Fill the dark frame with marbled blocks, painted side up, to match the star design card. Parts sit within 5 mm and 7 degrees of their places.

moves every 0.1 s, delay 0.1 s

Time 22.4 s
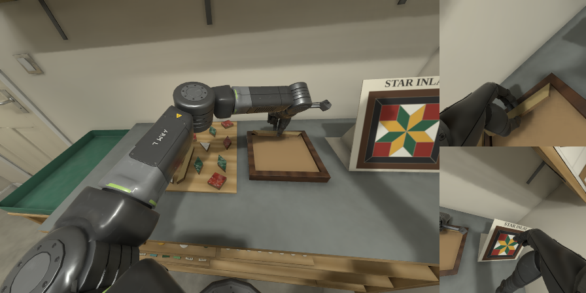C541 R601515321500600500558500581096t515488623i521606624m504606625r487607622l472604602e597509234 L555599382493600500490500401016t515469624i524438625m506438625r490457556l478459551e479541334 E536535

Lt500495499i500502500m500503499
Lt500501500i500499500m500499500
Lt500501500i500498500
Lt500501500i500498500m500498500
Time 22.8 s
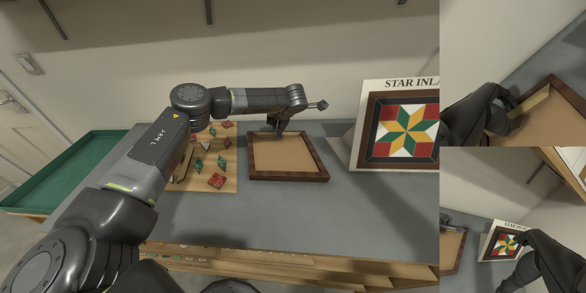C541 R601515321500600500558500581096t515488623i521606624m504606625r487607622l472604602e597509234 L555600382496600500490499401018t515471624i524438625m506438625r490457556l478459551e478541335 E536535

Lt500501500i500497500m500497500
Lt500502500i500497500
Li500497500
Lt500501500
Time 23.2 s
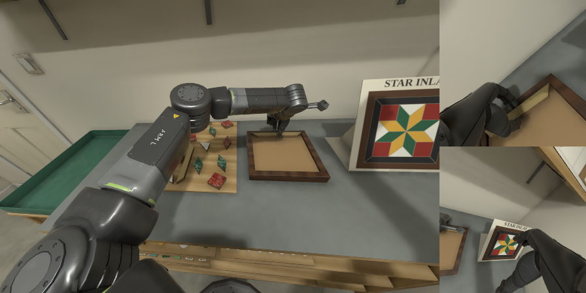C541 R601515321500600500558500581096t515488623i521606624m504606625r487607622l472604602e597509234 L555600382496600500490499401023t515473624i523435625m506435625r490457556l478459551e477541335 E536535

L499499502i500498501
L500499504
L500499503
Li501499500
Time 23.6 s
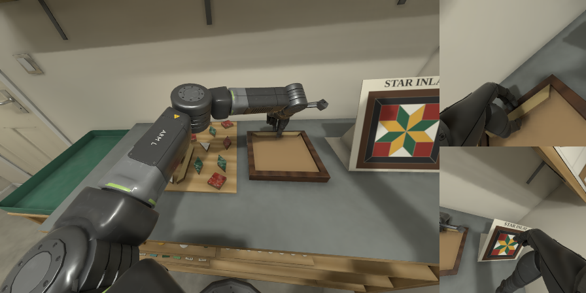C541 R601515321500600500558500581096t515488623i521606624m504606625r487607622l472604602e597509234 L555600383496600500490499401025t514474624i523434625m506434625r490457556l478459551e478542335 E536535

L499499497
L499499496
L499499496
hold
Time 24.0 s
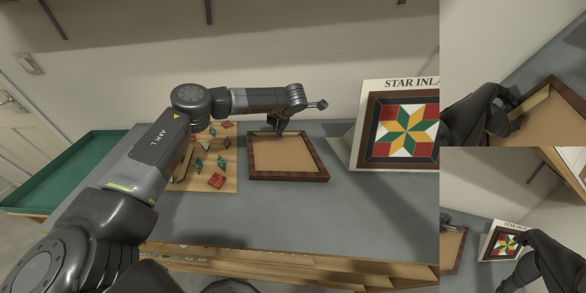C541 R601515321500600500558500581096t515488623i521606624m504606625r487607622l472604602e597509234 L555600383496600500490499401025t514474624i524432625m506434625r490457556l478459551e478542335 E536535

hold
hold
L499492499i499501500
L497486500t501502500i499499500m500497500r500500501l500500501
L484482504500500499500t501508500i499492500m500491500r500501504l500500503e486490503
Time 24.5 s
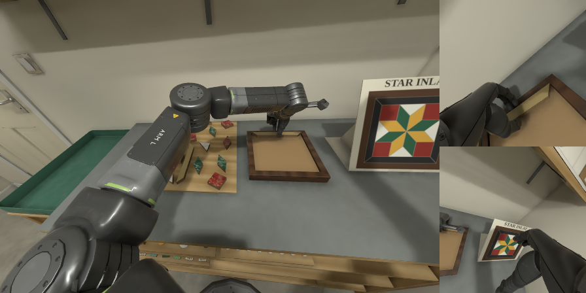C541 R601515321500600500558500581096t515488623i521606624m504606625r487607622l472604602e597509234 L555599382496600500490499401025t514474624i524433625m506434625r490457556l478459551e477541335 E536535

L469485508500499499500t500513500i500486500m500486500r500503505l500501503e471490506
L455488513t500516500i500483500m500483500r500502506l501502505e459493508
L448492515500499499500t500518500i500483500m500483500r500500504l500501503e453495507
L446495516t500518500i500484500m500483500r500500504l500500503e451499505
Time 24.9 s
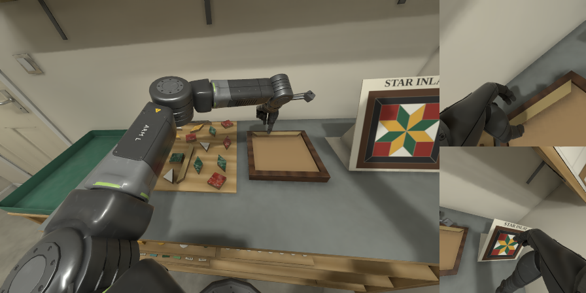C541 R601515320500600500558500581096t515488623i521606624m504606625r487607622l472604602e597509234 L541593386497600500491499400057t515489625i524416625m506417625r490460562l479460556e467537337 E536535

L446495516500500499500t500516500i500485500m500485500r500500502l500500502e451500502
L446496516500500499500i500491500r500500502e454502500
L445496516r500500502e454503497
L445497515l501500501e456505495
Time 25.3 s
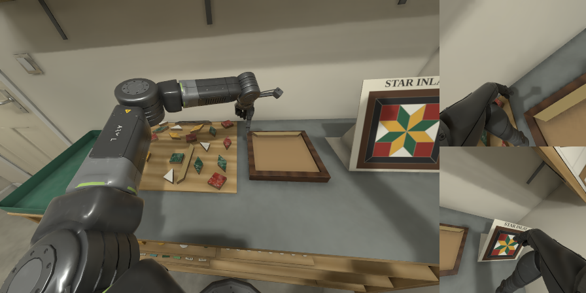C541 R601515321500600500558500581096t515488623i521606624m504606625r487607622l472604602e597509234 L520592393499600500491500400093t515507624i524399626m506400626r490460565l478460558e446537338 E536535

L446497515m500499500e459505493
L446498516500500500500e460507491
L447498516l500501501e463509490
L447499515500500499500e465508489
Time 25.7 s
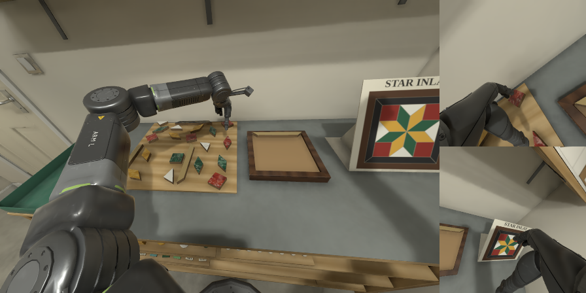C542 R601515321500600500558500581096t515488623i521606624m504606625r487607622l472604602e597509234 L497592400499600500491500400094t515508624i524399626m506399626r490460566l479460559e429539335 E536535

L447499515
L446502515
L446503516
L447505516
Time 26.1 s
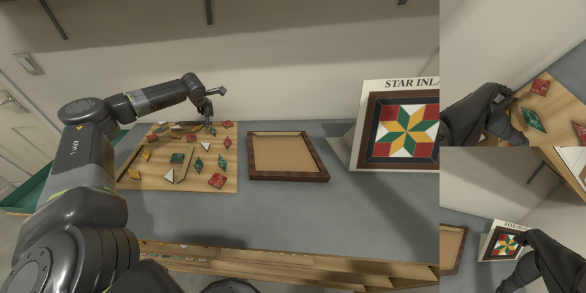C541 R601515321500600500558500581096t515488623i521606624m504606625r487607622l472604602e597509234 L476593407500600500491500400094t515508624i524399626m506399626r490460566l479461560e415543330 E536535

L448507515
L454509512
L462509510e489504494
L472507508
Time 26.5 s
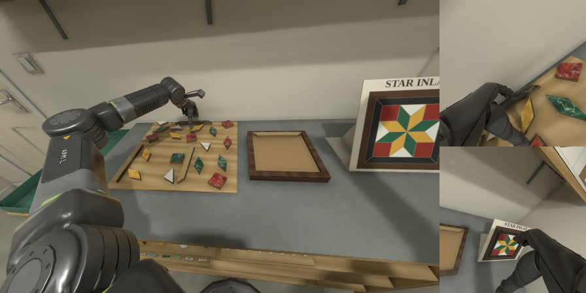C541 R601515321500600500558500581096t515488623i521606624m504606625r487607622l472604602e598509234 L456596413500600500491500400094t515508624i524399626m506399626r490460566l479461560e406547326 E536535

L482504505
L492501501
hold
hold
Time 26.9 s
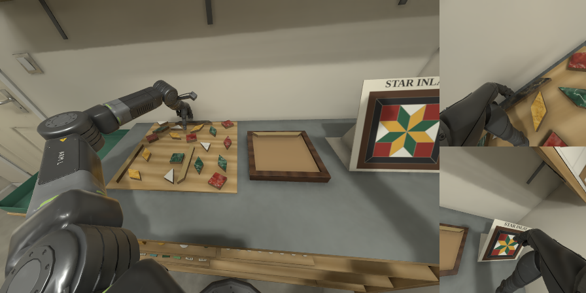C541 R601515321500600500558500581096t515488623i521606624m504606625r487607622l472604602e597509234 L449598415500600500491500400094t515508624i524399626m506399626r490460566l479461560e404548324 E536535

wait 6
L501498498
hold
hold
hold
L503503501t500505499i500495499m500495500
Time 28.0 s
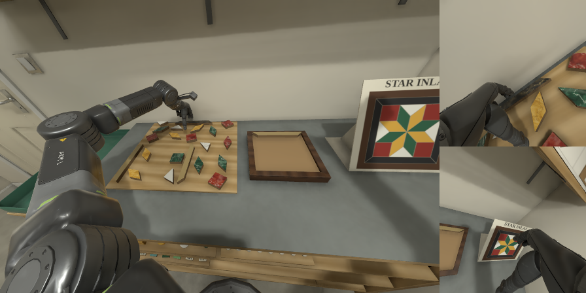C541 R601515321500600500558500581096t515488623i521606624m504606625r487607622l472604602e597509234 L449598415500600500491500400094t515508624i524399626m506399626r490460566l479461560e404548324 E536535

L505508504
L505511504
L503511502
L501510500
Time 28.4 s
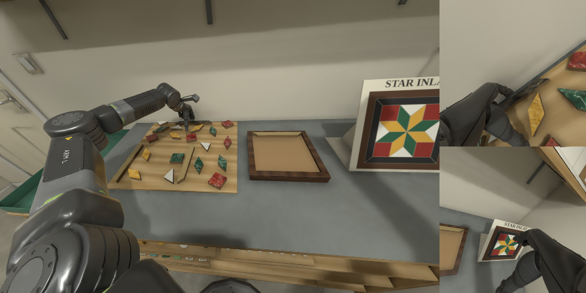C542 R601515321500600500558500581096t515488623i521606624m504606625r487607622l472604602e597509234 L451602417500600500491500400096t515512623i523396625m507394626r490460566l479461560e406548325 E536535

L500508499
L500504498
hold
hold
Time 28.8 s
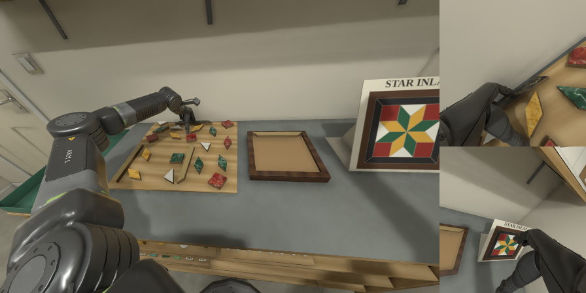C541 R601515321500600500558500581096t515488623i521606624m504606625r487607622l472604602e597509234 L451605417500600500491500400096t515512623i523396625m507394626r490460566l479461560e406549326 E536535

Lt500493502i500503501m500503500
L500498499t500487502i500508501m500508500
Lt500485501i500511500m500511500
Lt500489500m500511500
Lt500491499i500504498m500511500
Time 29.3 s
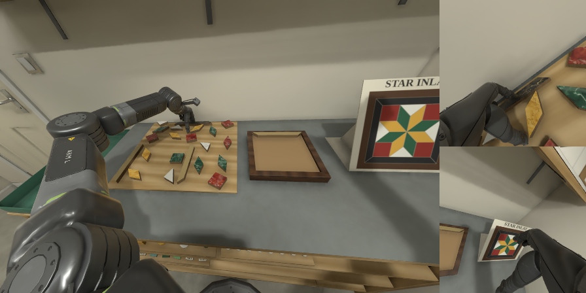C541 R601515321500600500558500581096t515488623i521606624m504606625r487607622l472604602e597509234 L451605417500600500491500400082t515500625i523405627m507402626r490460566l479461560e406549326 E536535

Lt500489500i500507500m500512500
Lt500487500i500512500m500512500
Lt500488500i500511500m500512500
Li500510500m500511500
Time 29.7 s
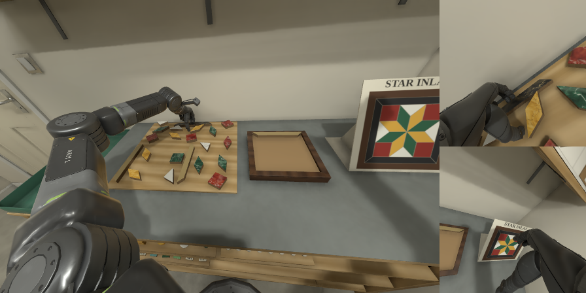C541 R601515321500600500558500581096t515488623i521606624m504606625r487607622l472604602e597509234 L451605417500600500491500400056t515487625i523415626m506416626r490460566l479461560e406549326 E536535

Lt500498500i500505500m500506500
Lt500498500i500505500m500504500
Lt500499499i500502499m500502499
Lt501492498i500505499m500506498r500500498l500499498
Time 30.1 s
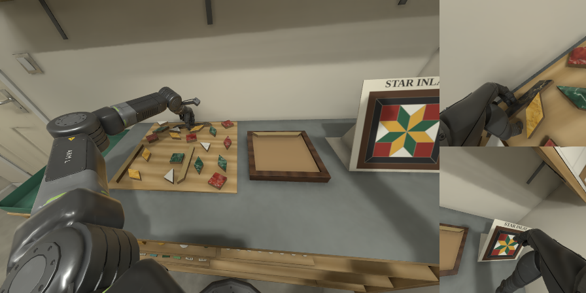C541 R601515321500600500558500581096t515488623i521606624m504606625r487607622l472604602e597509234 L451605417500600500491500400040t515480625i523424626m506426626r490460566l479461560e406549326 E536535

Lt501486497i500508499m500508498r500500497l501500497
Lt500502501i500501501m500499501r500500501l501500500
L500498499m500496501r500500501l500500502
Ll500500502
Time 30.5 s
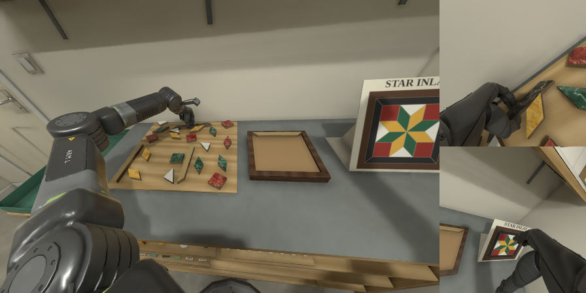C541 R601515321500600500558500581096t515488623i521606624m504606625r487607622l472604602e597509234 L451605417500600500491500400025t516471623i523430625m506432624r490460565l479461558e406549326 E536535

L500499500
hold
hold
L501498499
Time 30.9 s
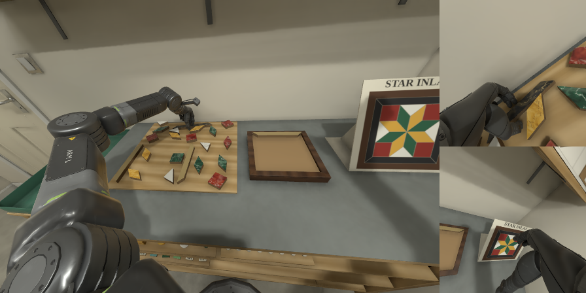C541 R601515321500600500558500581096t515488623i521606624m504606625r487607622l472604602e597509234 L451605417500600500491500400036t515479625i523427626m506428625r490460566l479461560e406549326 E536535

hold
L501498500
hold
hold
L500498499
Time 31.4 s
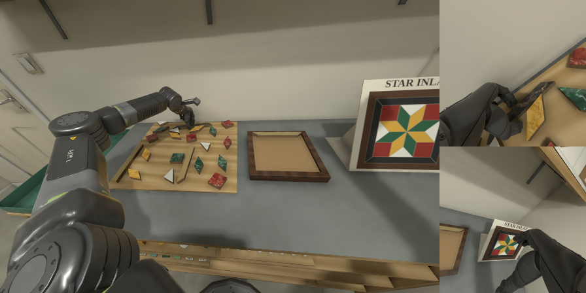C541 R601515321500600500558500581096t515488623i521606624m504606625r487607622l472604602e597509234 L451605418500600500491500400037t515479625i523427626m506428625r490460566l479461560e407549326 E536535

hold
hold
L500498500
hold
hold
L501498499
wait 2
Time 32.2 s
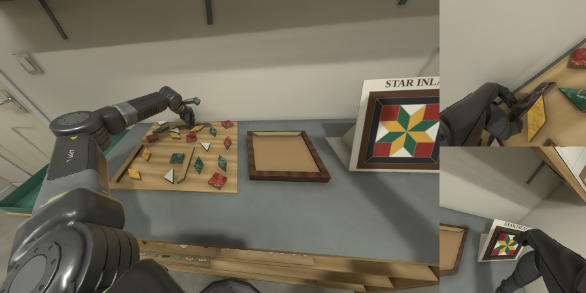C541 R601515321500600500558500581096t515488623i521606624m504606625r487607622l472604602e597509234 L451605418500600500491500400037t515479625i523427626m506428625r490460566l479461560e407549327 E536535

L500499500
hold
hold
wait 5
L501498498500496500500t500497500i500503500m500501500
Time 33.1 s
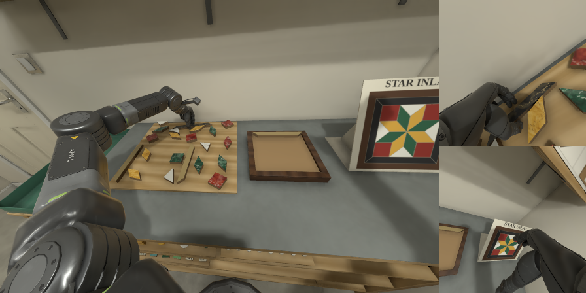C541 R601515321500600500558500581096t515488623i521606624m504606625r487607622l472604602e597509234 L451605419500600500491500400037t515479625i523427626m506428625r490460566l479461560e408549327 E536535

L501498497500491500500t500492499i500505499m500503499r500500499l500500499
L501498497501489500500t500497499i500502499m500501500r500500501l501500500
L501498497501489501500t500501500m500501500r500500501l501500500
L501498498500493501500l500500501
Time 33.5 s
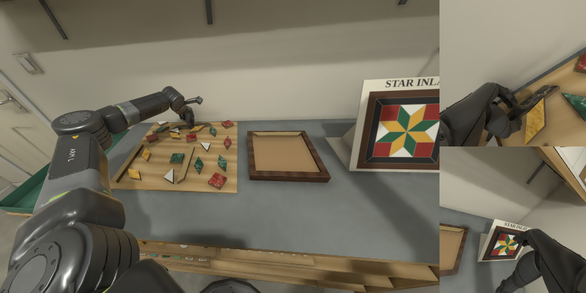C541 R601515321500600500558500581096t515488623i521606624m504606625r487607622l472604602e597509234 L451605418500600500502500400029t515474624i523431625m506429625r490460566l479461559e408549327 E536535

L501498499500497500500
L499498499
Lt500497500i500501500m500502500
Lt500495500i500503500m500504500
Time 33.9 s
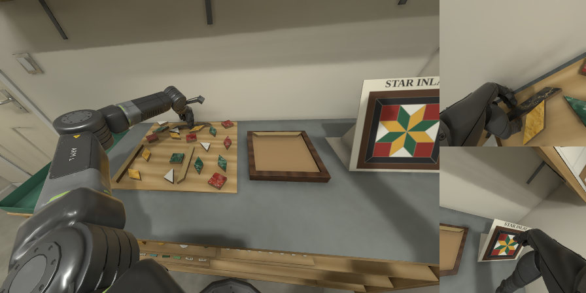C542 R601515321500600500558500581096t515488623i521606624m504606625r487607622l472604602e597509234 L451605418500600500507500400032t515476624i523430625m506430625r490460567l479461560e409549327 E536535

Lt500495500m500504500
Lt500496500i500503500m500504500
Lt500496500i500503500m500504500
Lt500496500i500503500m500504500
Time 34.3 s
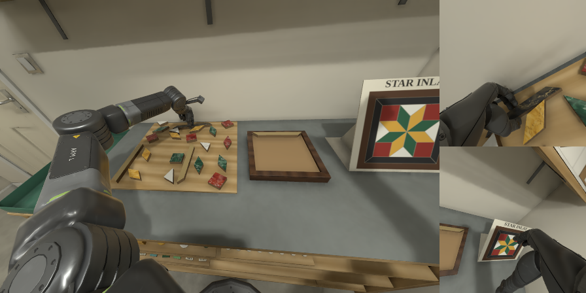C541 R601515321500600500558500581096t515488623i521606624m504606625r487607622l472604602e597509234 L451605418500600500507500400022t515471624i523434625m506435625r490460567l479461560e409549327 E536535

Lt500501500i500503500m500504500
Li500503501m500499500
Li500504501
Li500505500
Lt500494499i500502499m500503500r500500499l500500499
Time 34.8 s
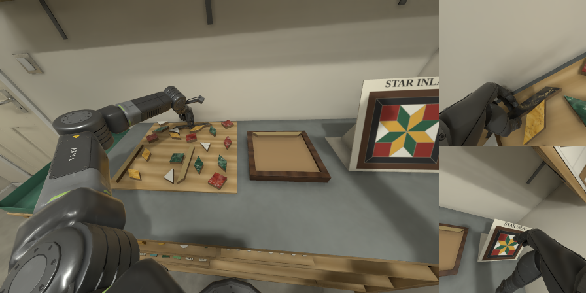C541 R601515321500600500558500581096t515488623i521606624m504606625r487607622l472604602e597509234 L451605418500600500507500400021t515472625i523437626m506436625r490460567l479461560e409549327 E536535

Lt501486496i499504498m500507498r500500497l500500497
Lt502479493i499508496m499510496l501500497
Li499510496m499509496r500500497l501499497
L501497498t502481494r500500497l501499497
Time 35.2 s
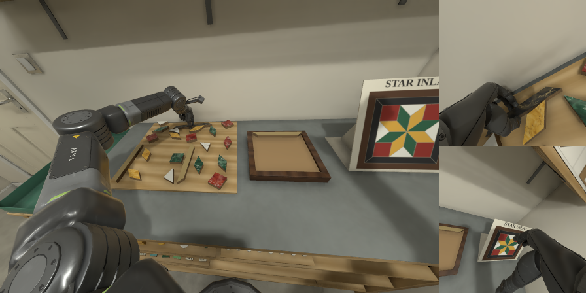C542 R601515321500600500558500581096t515488623i521606624m504606625r487607622l472604602e597509234 L451605418500600500507500400016t515469624i523438625m506437625r490460564l479461558e409549327 E536535

L501490498r500500497
L502483497i498510497r500500497l500500498
L511477490r500500497l500500498e500491500
L522476480
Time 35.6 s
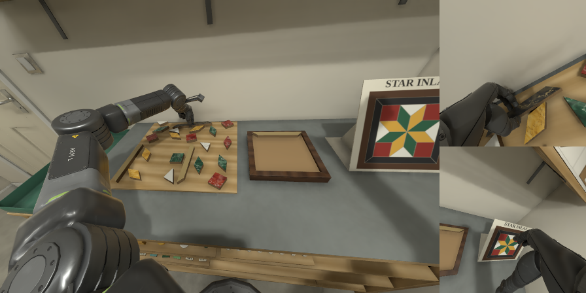C542 R601515321500600500558500581096t515488623i521606624m504606625r487607622l472604602e597509234 L452602418500600500507500400016t515469624i524438625m506438625r490460561l479460555e408548327 E536535

L534478470500501500500r500499497l500499498
L541483463
L544486460500502500500
L544488460m500509496r499499499l500499499e509492505
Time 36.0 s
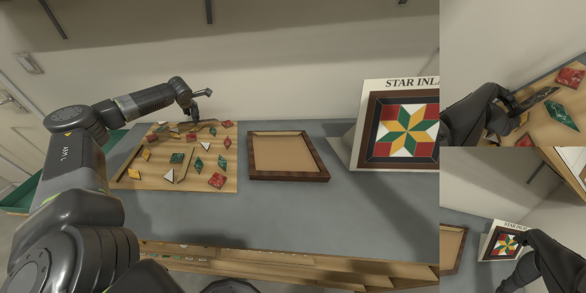C542 R601515320500600500558500581096t515488623i521606624m504606625r487607622l472604602e597509234 L464594407500600501506501400016t515469624i523438625m506438625r490459557l479459552e408545327 E536535

L545489460499502500500e513490506
L545490460e517489507
L545492459499502499500r500498499e520490509
L545493459e521490509
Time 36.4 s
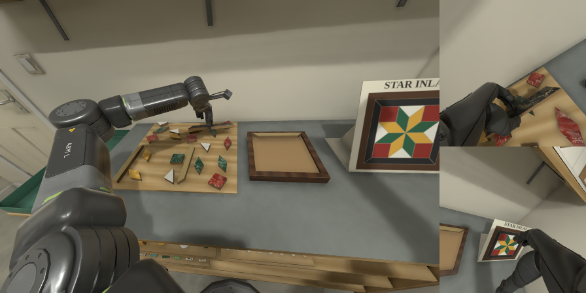C541 R601516321500600500558500581096t515488623i521606624m504606625r487607622l472604602e598509235 L482591392500600500504500400016t515469624i523438625m507438625r490458556l478458551e412542329 E536535

L545493459500502499500e525490510
L545493459500502499500e529487510
L545494459500503499500
L546496459499503499500
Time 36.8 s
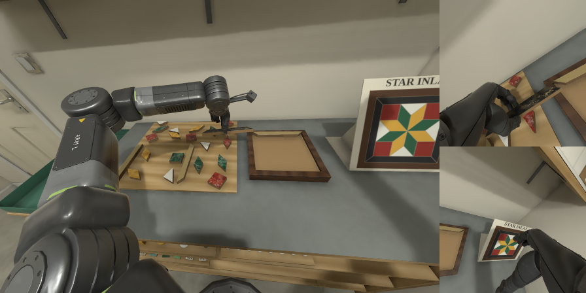C542 R601515321500600500558500581096t515488623i521606624m504606625r487607622l472604602e597509234 L500588375502600501502501400016t515469624i523438625m507438625r490457556l478458551e421537332 E536535

L545499459499503499500
L546499460500502498500e540489507
L545501461500503498500e543490505
L545502461500503498500e545494504
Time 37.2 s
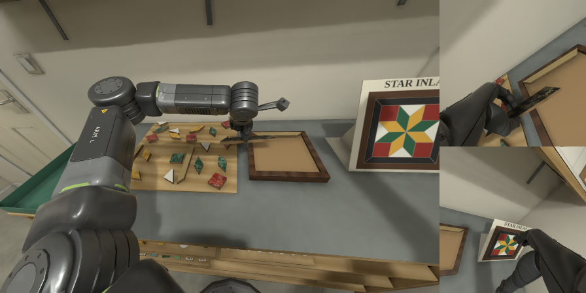C541 R601516321500600500558500581096t515488623i521606624m504606625r487607622l472604602e597509235 L518588359503600500498500400016t515469624i523438625m507438625r490457556l478458551e437533336 E536535

L546505461499503497500e547497502
L545506463499503497500e547497500
L542507467500503497500
L536508472500503498500
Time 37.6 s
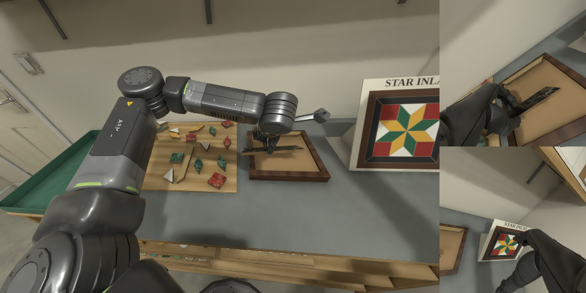C542 R601515321500600500558500581096t515488623i521606624m504606625r487607622l472604602e597509234 L537590344507600499494500400016t515469624i523438625m507438625r490457556l478458551e455531337 E536535

L526507480
L516504487500501499500
L507501494
L502499497
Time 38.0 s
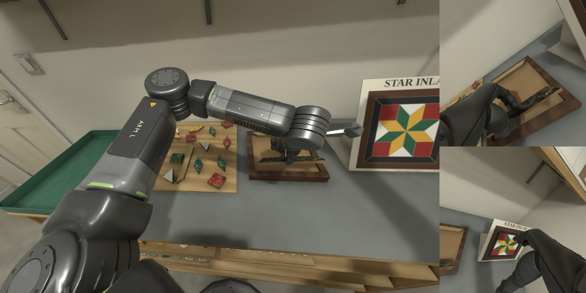C541 R601515321500600500558500581096t515488623i521606624m504606625r487607622l472604602e597509235 L548593335508600499491500400016t515469624i523438625m507438625r490457556l478458551e468532336 E536535

L500499499
hold
hold
hold
hold
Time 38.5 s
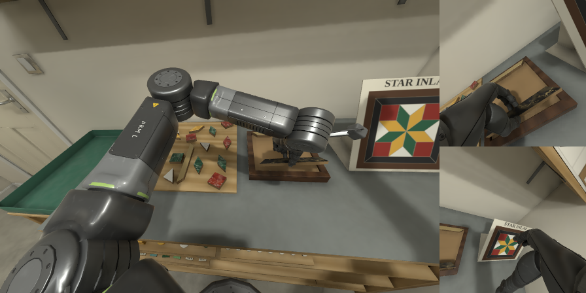C541 R601515321500600500558500581096t515488623i521606624m504606625r487607622l472604602e597509235 L549593335509600499491500400016t515469624i523438625m507438625r490457556l478458551e469532336 E536535

hold
hold
L498499500
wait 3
L499503501
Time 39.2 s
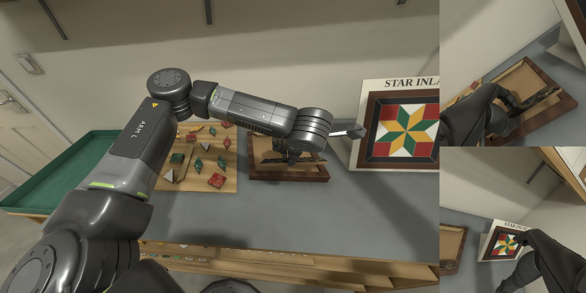C541 R601515321500600500558500581096t515488623i521606624m504606625r487607622l472604602e597509235 L549593335509600499491500400016t515469624i523438625m507438625r490457556l478458551e468533336 E536535

L498508502499500500500
L498512502
L498512500e501505501
L497507499e500500500
